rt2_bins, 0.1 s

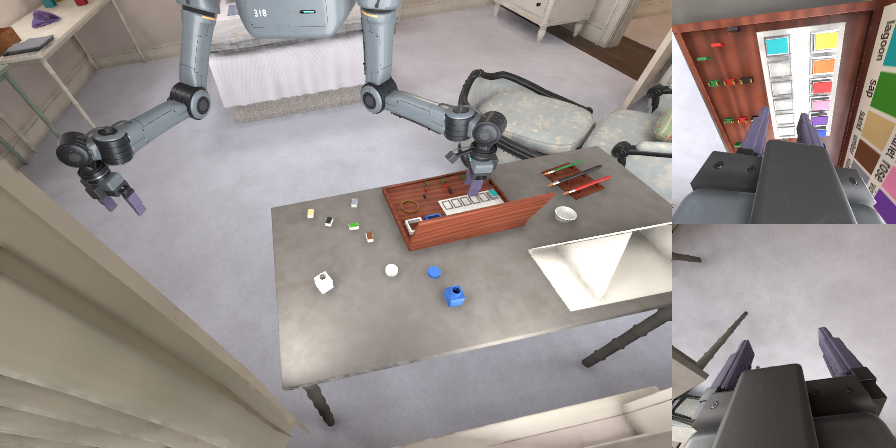R 519 -439 167, 0 0 -100, 0 -100 0, 94. L 198 558 84, -1 1 -100, 99 16 -1, 42. Base. Camera 992 375 789, -62 -22 -75, -23 97 -9

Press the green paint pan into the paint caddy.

0 128 128 128 128 128 128 0 135 114 128 128 129 113 142 128 128 128
